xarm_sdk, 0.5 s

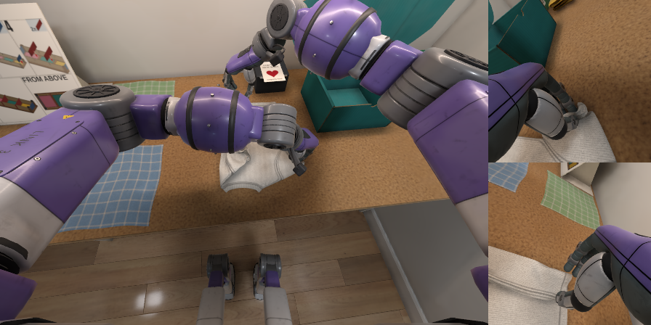R 610 14 87, 0 0 -100, 26 96 0, 32, tips 15 24 124, 21 70 125, 4 70 125, -13 71 121. L 408 -157 14, 0 0 -100, -52 86 0, 0, tips 16 -43 122, 21 -58 124, 4 -58 124, -12 -55 122. Base. Head 0 62. Camera 170 0 444, 47 0 -88, 0 -100 0
right.set_servo_cartesian([610.3, 14.1, 87.5, 179.8, 0.0, 164.8])
right.set_gripper_position(279)
right.move_thumb(15.0, 23.7, 124.2)
right.move_index(20.7, 70.2, 125.1)
right.move_middle(3.9, 70.3, 125.1)
right.move_ring(-12.8, 70.7, 121.3)
left.set_servo_cartesian([408.5, -156.6, 14.3, -179.9, 0.2, -149.0])
left.set_gripper_position(0)
left.move_thumb(16.1, -43.4, 121.6)
left.move_index(21.2, -57.9, 124.1)
left.move_middle(4.0, -57.6, 124.1)
left.move_ring(-12.4, -55.3, 122.0)
base.move(0.0, 0.0, 0.0)
head.move(0.0, 62.1)

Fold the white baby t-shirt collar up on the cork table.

right.set_servo_cartesian([610.3, 14.1, 87.5, 179.7, -0.1, 164.8])
right.set_gripper_position(282)
right.move_thumb(15.2, 23.4, 124.2)
right.move_middle(3.9, 69.5, 125.0)
right.move_ring(-12.8, 70.8, 121.2)
left.set_servo_cartesian([407.5, -142.1, 41.7, -180.1, 0.0, -151.3])
left.move_thumb(16.8, -49.1, 119.6)
left.move_index(20.3, -52.1, 123.1)
left.move_middle(4.0, -55.8, 123.3)
left.move_ring(-12.4, -55.0, 122.0)
base.move(0.0, -0.2, 0.0)
